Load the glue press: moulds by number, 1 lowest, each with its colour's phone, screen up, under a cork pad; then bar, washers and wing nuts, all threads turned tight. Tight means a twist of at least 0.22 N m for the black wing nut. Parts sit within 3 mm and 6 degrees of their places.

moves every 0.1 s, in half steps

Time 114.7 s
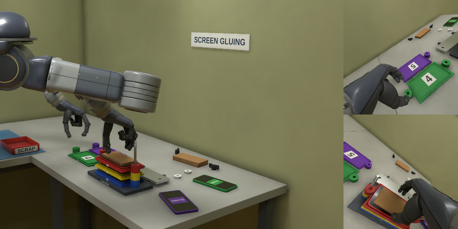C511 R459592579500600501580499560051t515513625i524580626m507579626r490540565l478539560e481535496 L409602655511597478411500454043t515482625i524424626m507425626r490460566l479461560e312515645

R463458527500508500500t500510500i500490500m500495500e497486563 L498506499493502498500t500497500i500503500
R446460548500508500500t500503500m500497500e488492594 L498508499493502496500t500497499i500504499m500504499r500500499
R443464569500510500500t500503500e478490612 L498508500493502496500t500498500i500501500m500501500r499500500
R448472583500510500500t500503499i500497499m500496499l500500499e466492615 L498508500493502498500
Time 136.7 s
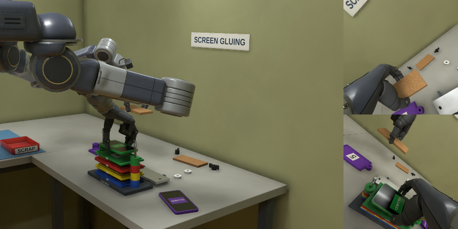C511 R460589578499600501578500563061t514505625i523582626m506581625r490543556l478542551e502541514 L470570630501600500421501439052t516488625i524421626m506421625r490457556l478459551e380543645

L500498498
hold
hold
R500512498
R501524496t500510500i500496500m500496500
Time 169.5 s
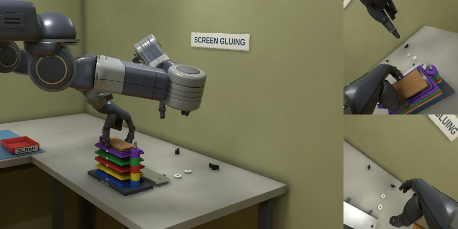C511 R504565586500600500579500561075t515502624i524592626m506592625r490540566l479539560e507532497 L460587578500600500421500439060t514492624i524417626m507418626r490458558l479459553e409541634

Lt501500500m500496500l500502503
Lr500501506
R498500499t500504500i500496500m500496500 L498496499l501501503
R493514496t500505500m500495500 L498482499r500501505
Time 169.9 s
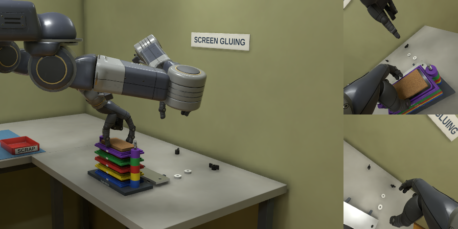C511 R503566586500600500579500561072t515503624i524590626m506590625r490540566l479539560e507532497 L459587578500600500421500439064t515492624i524414626m507414625r491459564l479461557e409541634

R486528493i500496500m500495500 L498466500
R486532491t500504500i500496500m500496500 L493460506501502498500l500500502
R487532491i500499500m500499500 L484464512502506500500
R488530493t500506500i500497500m500497500r500500497l500501498 L470476530500506500500e457482533
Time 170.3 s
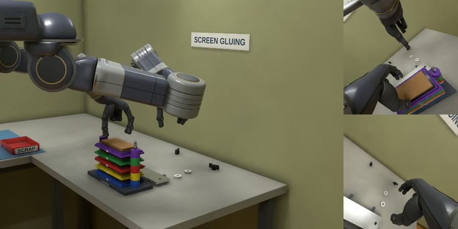C511 R501573584500600500579500561063t515508624i524587626m506586625r490540566l479539560e506536495 L458579580501600501419501441064t515492624i524414626m507414625r491460566l479461559e409538636

R488530493t500501500i500499500m500499500r499500500l501500500 L456488548500506500500e425488547
R489530490t500505500i500497500m500496500r500500499l500500499 L445496569500508500500e386492554
R488532486t500499500i500499500m500499500r500500502l500500501 L441502580500508500500e358492551
R488534482m500501500r500500501 L447508587500508500500e340492536
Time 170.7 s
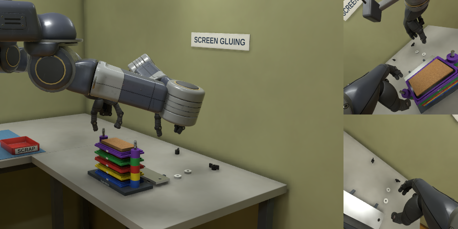C511 R499580582500600500579500561058t515511625i524584626m506583625r490540566l478539559e506540493 L446579596501600500416501445064t515492624i524414626m507414625r491460566l479461559e386536646

R486536483m500501500 L456512591500508500500e333492518
R485538481m500501500 L472514595500508500500e348490500
R483540481 L490516597500508500500e380490488
R478540487 L516518593500508500500e431494488
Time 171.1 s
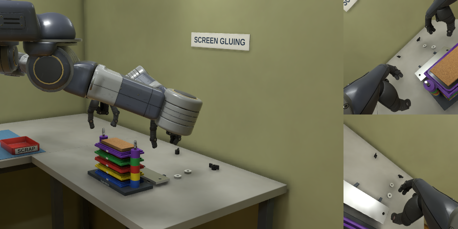C511 R496589578500600500579500561060t515509624i524584626m506584625r490540566l478539559e504545489 L442583617501600500413500451064t515492624i524414626m507414625r491460566l479461559e354534647

R474540494502500500500 L541516583500510500500e483494496
R470538503 L565516567500510500500e528500506
R466536512 L584516550500508500500e561500512
R464532521 L593516535502508500500
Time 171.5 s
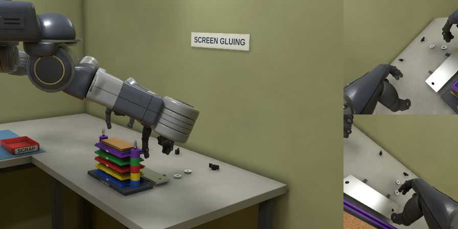C511 R489597580500600501579499561060t515509624i524584626m506584625r490540566l478539559e502550491 L457587631500600499410500457064t515492624i524414626m507414625r491460566l479461559e357533648

R464526529e492512545 L598516524502508500500
R463524536e492508551 L600520513500508498500
R465522541e489510556 L598524507500510498500
R467522541500498500500 L593532502502510500500
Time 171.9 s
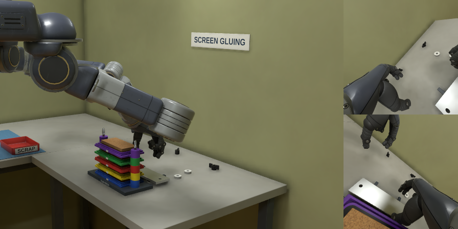C511 R481603589500600500579500562060t515509624i524584626m506584625r490540566l478539559e500553502 L479592635500600499407500464064t515492624i524414626m507414625r491460566l479461559e376534648

R472522538 L584538498502508500500
R483526525 L560548494500508498500
R492526510 L535552494500510498500e536524485
R496522501 L515546494
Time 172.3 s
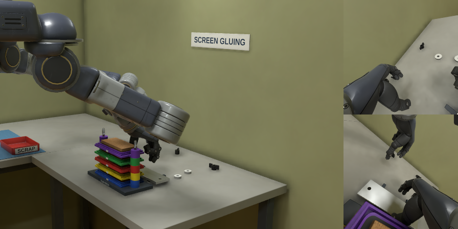C511 R478609594500600500578500562060t515509624i524584626m506584625r490540566l478539559e497556509 L490602635500600499405500470064t515492624i524414626m507414625r491460566l479461559e388539645

R498514499 L505532495
R498508499 L499518494
L497506497
hold
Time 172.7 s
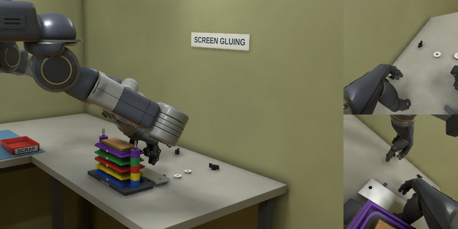C511 R478610594500600500578500562060t515509624i524584626m506584625r490540566l478539559e497557508 L491606635500600500405500470064t515492624i524414626m507414625r491460566l479461559e389542644

R500498498
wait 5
L499498496
hold
hold
hold
Lt500501500i500499500m499501500
Lt499505501i498494501m499513496
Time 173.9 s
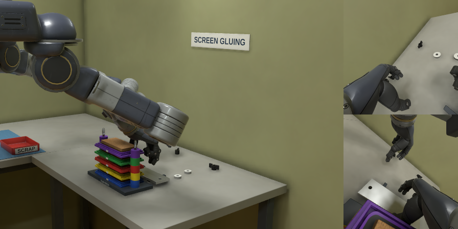C511 R478610594500600500578500562060t515509624i524584626m506584625r490540566l478539559e497557508 L491605634500600500405500470064t515492624i524414626m507414625r491460566l479461559e389542644

Lt500512501i495487500m498534479
Lt500516499i494484498m500539461
Lt501515498i494487497m501528459
Lt500509498
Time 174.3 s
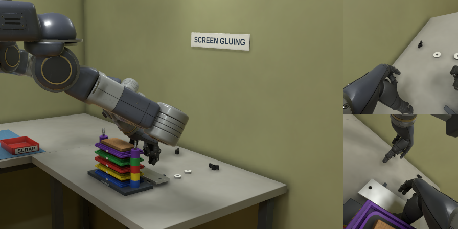C511 R478610594500600500578500562060t515509624i524584626m506584625r490540566l478539559e497557508 L491605634500600500405500470067t515508624i517397625m506454589r491460566l479461559e389542644

Lm500503489
Li499500500m500501494
Lm500499495
R500506498 Lt500492502i499508502
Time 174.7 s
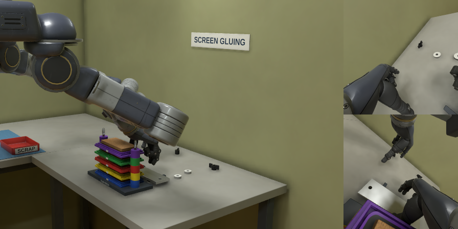C511 R478610594500600500578500562060t515509624i524584626m506584625r490540566l478539559e497557508 L491605634500600500405500470072t515512623i515394624m506457576r491460566l479461559e389542644

R501518498 L498496499t500489502i500512502
R501524496e498504499 Lt500488501i500511501
R501522496 Lt500490498i500512495
R500516498t500505500i500495500m500495500 L500498498t500491494i500511490
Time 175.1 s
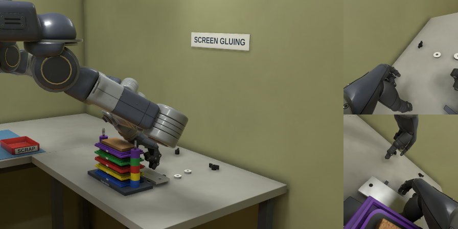C511 R478615593500600501578499562060t515509624i524584626m506584625r490540566l478539559e496558508 L490605634500600500405500470052t515499625i515409625m506456574r491460566l479461559e389542644

R500512498 Lt500490488i501513483
Ri500495500m500495500 Lt500489484i501510486
Rt500499500i500495500m500495500 Lt501489487i501510492
R500506500501500498500t500507499i499496499m500496499r500500499 Lt501490493i500503498
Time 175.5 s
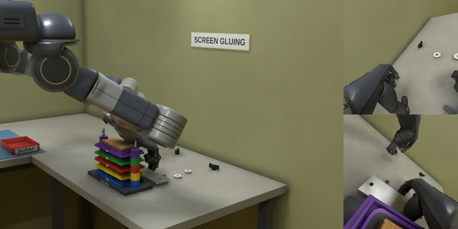C511 R478616593500600500578500562053t515511625i524580626m506580625r490540566l478539559e496558508 L490605634500600500405500470030t516485609i516424608m506456574r491460566l479461559e389542644

Rt501517498i499493499m500493498r500500497l501500497 Lt500497497i500504500
Rt502526496i499491499m500491498 Lt500497499i500501500
Rr500500497 Li501504499m500500499
R500502498t502525496i499488499m500489498r500500497l501500498 Li500501500m500501500
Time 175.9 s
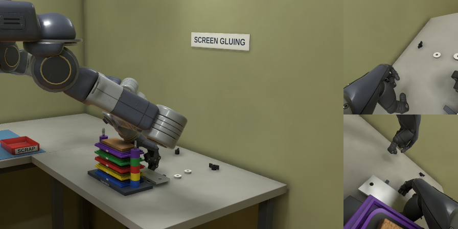C511 R478616593500600500578500562050t515514624i524579625m506579625r490540563l479539557e496558508 L491605634500600500405500470023t516480606i517428608m506456574r491460566l479461559e389542644

R500498498t501524496i499487498m500488497l501501498 Lt500499500i500503499
R500490498r500500497l500500498 Lt501494499i501507498m500500497r499500498l500499498
R500480498m499488497r500500497l500500498 Lt501499500i500499500m500499500r499500500l500499500
R498472499 Lm500500501r500500501l500500501
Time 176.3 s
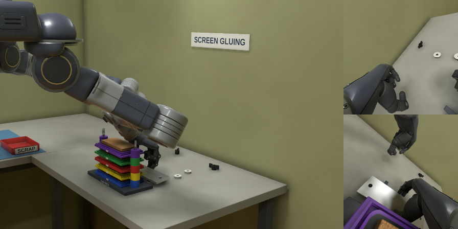C511 R479614593500600500578499562043t515518624i524576625m507576624r490540560l479540554e496558508 L491605634500600500405500470016t517476606i517433606m506456572r490460565l479461558e389542644

R498468499t502523495i499488498m499488498r500501497l500501498 Lt500502501m500500502
R498472499e507484504 Li500499501
R500482498
Rt503525494r500501499l500501498
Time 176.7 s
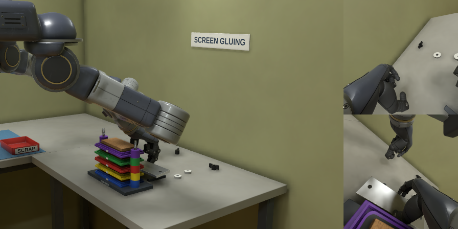C511 R478609593501600501578499562042t514517625i524575625m506575625r490541557l478541552e497556508 L491605634500600500405500470020t517478607i517429608m506456574r490460566l478461560e389541644

hold
hold
R500512498r500502499
R500528498t502519496i499492499m500492498r500501499
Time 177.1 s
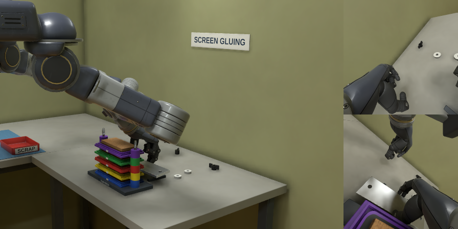C511 R479610593501600501578499562042t515517625i524575625m506575625r490542556l478541551e497556508 L491605634500600500405500470020t517478607i517429608m506456574r490460566l478461560e389541644

R498532499t501506499i500497499m500497499r499500500
R500526498t500499500i500501500m500501500r500499501
R498514499t500498500i500502500m500502500
Rt500497500i500504500m500504500
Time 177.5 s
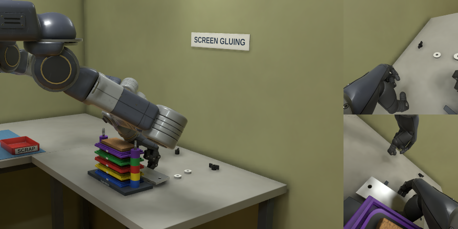C511 R478615593501600501578499562045t514516624i524576625m506576625r490542557l478542551e496558507 L490605634500600500405500470020t517478607i517429608m506456574r490460566l478461560e389541644

Rt500495500i500505500m500505500
R500504498t501490500i500508500m500508500r500498503l501498502
R500482498t501491500m500506500r500499506l501498505
R499460496t501493500l500499504e510480506
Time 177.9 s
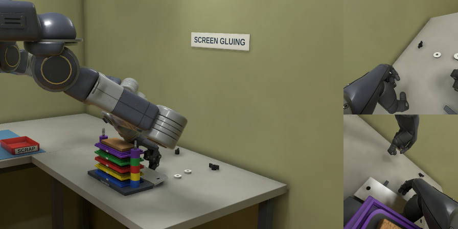C511 R479614594501600501578499562060t515508624i524583625m506584625r490540560l479540553e496558508 L491605634500600500405500470020t517478607i517429608m506456574r490460566l478461560e389542644

R497468497t501497500r500500503l500499506
R498486499t500502500r500500502
Rr500500502l501500504
Rt500503500
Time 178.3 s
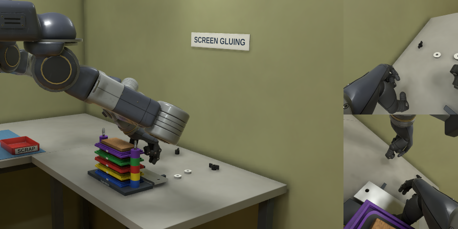C511 R478610593501600501578499562062t515507624i524585625m506585625r490540564l479539559e497556508 L491605634500600500405500470020t517478607i517429608m506456574r490460566l478461560e389541644

Rr500500502
hold
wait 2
R494512493500498500500
R489524488500496500500
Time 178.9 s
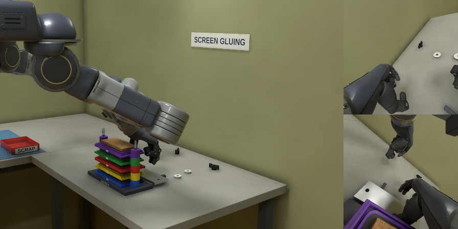C511 R478611593501600501578499563061t515508624i524585625m506585625r490540565l479539560e497556508 L491605634500600500405500470020t517478607i517429608m506456574r490460566l478461560e389541644

R491528490
R490528492t500503500i500495500m500496500
R490518494t500504500m500495500
R493510496t500505500i500495500
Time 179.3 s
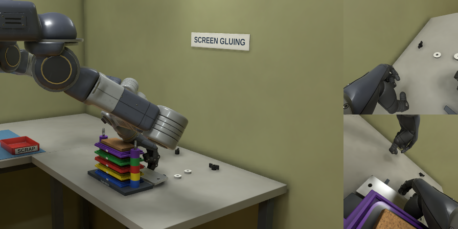C511 R477615592500600500577500563053t515513624i524581625m506582625r490540565l479539560e496559507 L491605634500600500405500470020t517478607i517429608m506456574r490460566l478461560e389541644

R495510497t500504500i500495500m500495500
Rt500504500i500495500m500495500
Ri500501500m500499500
Ri500501500m500501500
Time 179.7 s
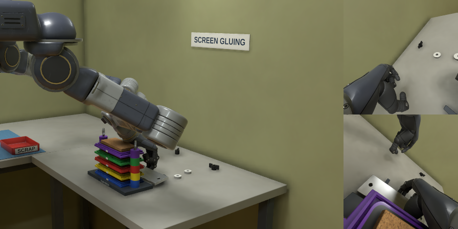C511 R477615592500600500577500564049t515514625i524578625m506578625r490540565l479539560e496559507 L491605634500600500405500470020t517478607i517429608m506456574r490460566l478461560e389542644

Rt500505500
hold
R497500497t501505500
R497494497t501505500
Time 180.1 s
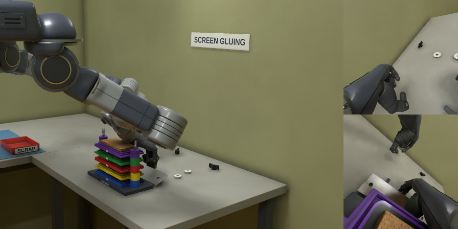C511 R477616592499600500577501564047t514517625i524580625m506579625r490540565l479539560e496559507 L491605634500600500405500470020t517478607i517429608m506456574r490460566l478461560e389542644

R497484497t501506499
R498476499503500497500e507488502
R498470499t500504500
R495470497t500502500
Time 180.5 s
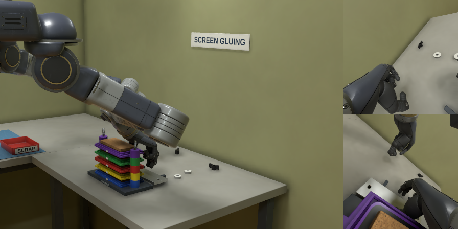C511 R477611592501600501577499563040t516524624i524580625m506580625r490540565l479539560e497557507 L491605634500600500405500470020t517478607i517429608m506456574r490460566l478461560e389542644

R497480497t499502500
Rt500503500
R500498500
R500498500t500503500
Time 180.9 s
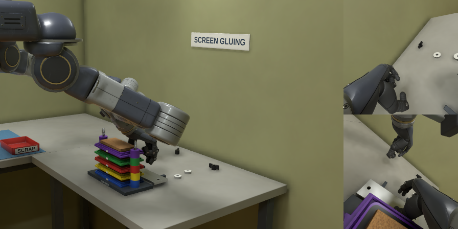C511 R477609592501600501577499564037t515527624i524580625m506580625r490540565l479539560e497556507 L491605634500600500405500470020t517478607i517429608m506456574r490460566l478461560e389541644

Rt500503500
hold
Rt500502500
Rt500502500
Rt500502500
hold
Rt500502500
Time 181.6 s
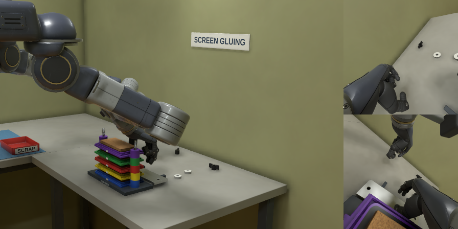C511 R477609592501600501577499564032t516532624i524580625m506580625r490540565l479539560e497556507 L491605634500600500405500470020t517478607i517429608m506456574r490460566l478461560e389542644

hold
Rt499489500i500496500m500496500
R500502498t499477500i500505500m500505500
R500504498
Rt500486500
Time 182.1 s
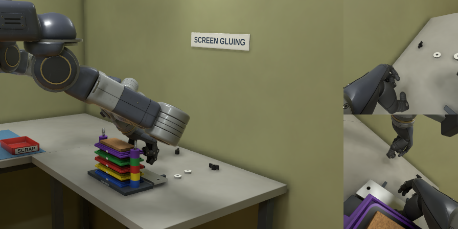C511 R477609592501600501577498563051t515516625i524582625m506582625r490540565l479539560e497556507 L491605634500600500405500470020t517478607i517429608m506456574r490460566l478461560e389542644

Rt500492500
Rt500493499
R493500498
Rt501494499
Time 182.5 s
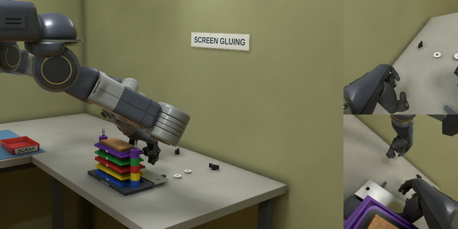C511 R478610592501600501577499563058t515511624i524584625m506584625r490540565l479539560e497556507 L491605634500600500405500470020t517478607i517429608m506456574r490460566l478461560e389542644

hold
Rt501494500
Rt501493500
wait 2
R488512495
R486526493498498500500t501493499
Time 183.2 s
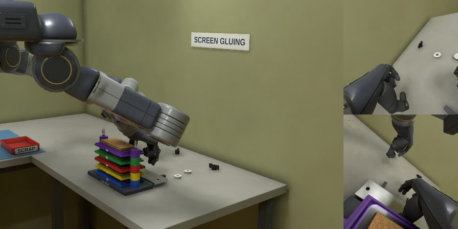C511 R478610592501600501577499563060t515509625i524584625m506584625r490540565l479539560e497557507 L491605634500600500405500470020t517478607i517429608m506456574r490460566l478461560e389541644

R484534494
R484538492t501501500i500495500m500496500e494512501
R484528492t500502500m500495500
R486514491t500503500i500495500m500495500
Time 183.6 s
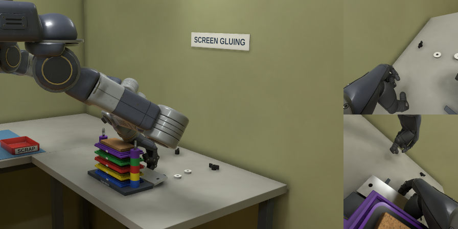C511 R477615592499600499577501564052t515514624i524581625m506582625r490540565l479539560e497558507 L491605635500600500405500470020t517478607i517429608m506456574r490460566l478461560e389542644

Rt500503500i500495500m500495500
Rt500503500i500495500m500495500
Rt500503500i500499500m500495500
Rt501504500i500501500m500501500
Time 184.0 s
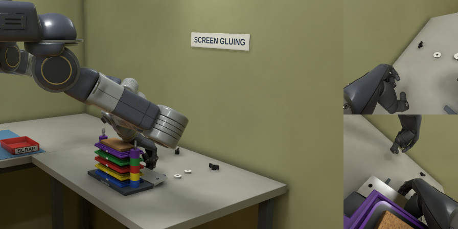C511 R477615592499600499577501564045t514517625i524578625m506577625r490540565l479539560e496558507 L491605634500600500405500470020t517478607i517429608m506456574r490460566l478461560e389542644

Rt501500500i499500500m500499500
Rt501508499i499495500m500495499l500500499
R493504496t502516497i499490499m500489498r500500497l500500497
R492498494t502523494i499488498m500488497
R492488494
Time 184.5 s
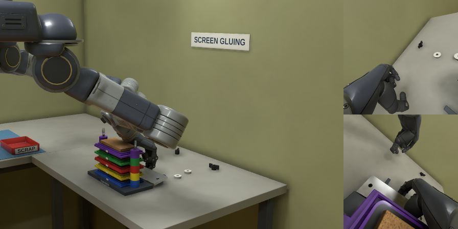C511 R477615592499600499577501564043t515518625i523576625m507576625r490540563l479540557e496558507 L491605635500600499405500470020t517478607i517429608m506456574r490460566l478461560e389542644

R493478496t502525494i499487498m499487497r500500497l501500498
R491468496l501501498
R490462494r500500497l501501498
R488472495r500500497l500500498
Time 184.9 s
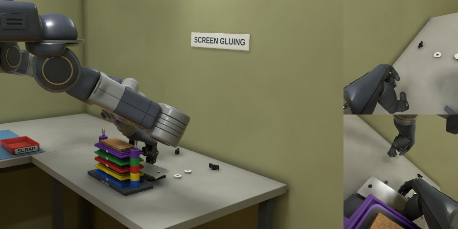C511 R477610592500600499577501564042t514519625i524576626m506577626r491540560l479540555e497557507 L491605635500600500405500470020t517478607i517429608m506456574r490460566l478461560e389542644

hold
Rt503524493r499501497l500500498
hold
hold
Rr500501499l500501499
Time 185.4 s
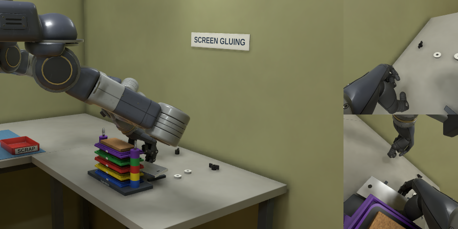C511 R477609592500600499577500564042t514518625i523576626m506576626r490541557l479540552e497557507 L491605634500600500405500470020t517478607i517429608m506456574r490460566l478461560e389542644

R493498496
R493508496e500500500
R493522496t503519496i499491498m500490497e498504499
R493534496t501507499i500497499m500497499e493512498
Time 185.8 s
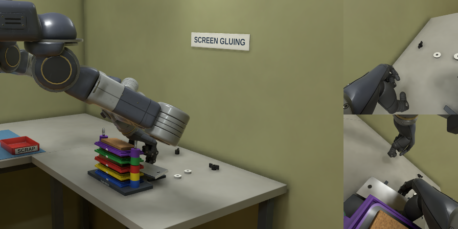C511 R477611592499600500577501564043t514518625i523576625m506576626r490541557l478541552e497557507 L491605634500600500405500470020t517478607i517429608m506456574r490460566l478461560e389541644

R490540494t500499500i500501500m500501500e491516496
R488526495t500498500i500502500m500502500e493512498
Rt500496500i500503500m500503500
Rt500495500i500505500m500505500
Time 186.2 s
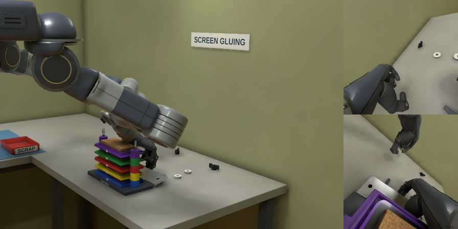C511 R477615592499600499577501564047t513517625i524579625m506579626r490541557l478541552e496558507 L491605634500600500405500470020t517478607i517429608m506456574r490460566l478461560e389541644

R492502494t501488499i500508500m500508500r500499504l501498502
R492482494t502487499i500505500m500505500l501497503
R492462494r500499507l500499505
R488464495t501488499r500500505l500500504
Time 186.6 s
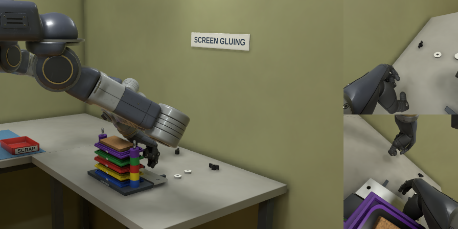C511 R477611592500600499577501563058t515511625i524584625m506585626r490540562l479539556e497557507 L491606635500600499405500470020t517478607i517429608m506456574r490460566l478461560e389541644

R486478495t501490498r500500504l500500503
hold
Rt500491498r500500502l500500502
hold
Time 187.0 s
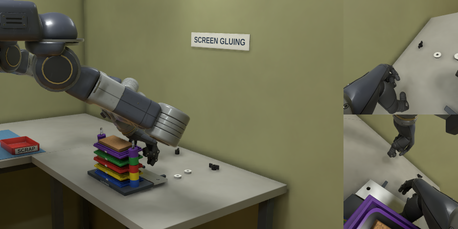C511 R477610592500600500577500564059t516510624i524584625m506585626r490540565l478539559e497557507 L491605635500600500405500470020t517478607i517429608m506456574r490460566l478461560e389541644

Rt499490499
R488494493
Rt499487499
Rt499486499
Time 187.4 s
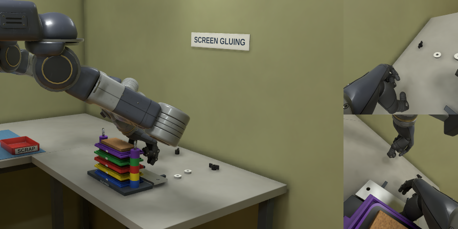C511 R477610592501600500577499564056t516513624i524584625m506585626r490540566l478539559e497557507 L491605634500600500405500470020t517478607i517429608m506456574r490460566l478461560e389541644

Rt499485499
Rt499484498
hold
hold
hold
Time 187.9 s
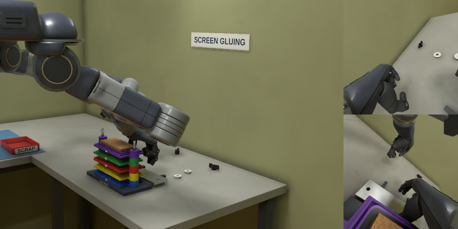C511 R477610592501600500577499564059t515511624i524584625m506585626r490540566l478539559e497557507 L491605635500600499405500470020t517478607i517429608m506456574r490460566l478461560e389541644

Rt499487498
hold
hold
Rt499487498
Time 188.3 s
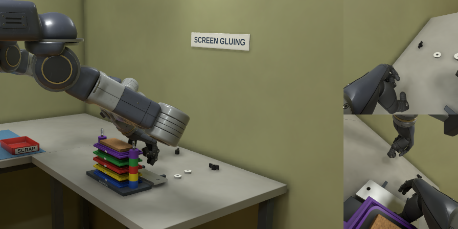C511 R477610592501600500577499564059t515511623i524584625m506585626r490540566l478539559e497557507 L491605634500600500405500470020t517478607i517429608m506456574r490460566l478461560e389541644

hold
Rt500487498
hold
R488504493
